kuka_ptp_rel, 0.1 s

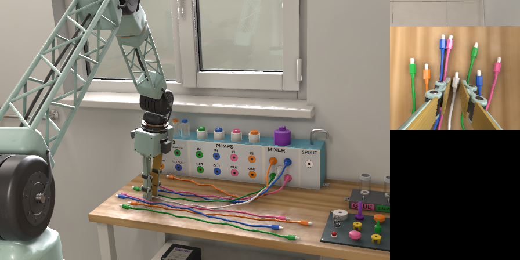R joints -10 59 86 18 33 -86, 913 208 26, 3 17 -98, 99 -15 0, 22. Torso joints 153. Camera -576 -621 761, 88 38 -29, 38 -92 -6

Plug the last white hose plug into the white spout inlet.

; hold
